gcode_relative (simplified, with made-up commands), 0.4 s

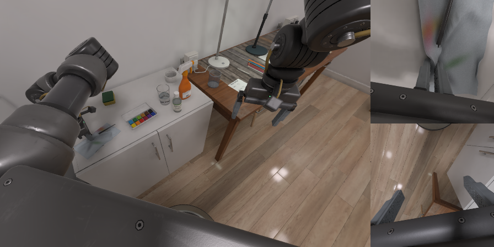R 441 -121 287, 0 0 -100, 0 100 0, 110. L 369 570 17, 0 1 -100, -59 -81 -1, 9. Base. Camera 122 18 618, 59 15 -79, 24 -97 0

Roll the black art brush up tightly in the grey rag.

T2 G91 G1 X0.0 Y0.0 Z0.0 A0.0 B0.0 C0.0 S7.0
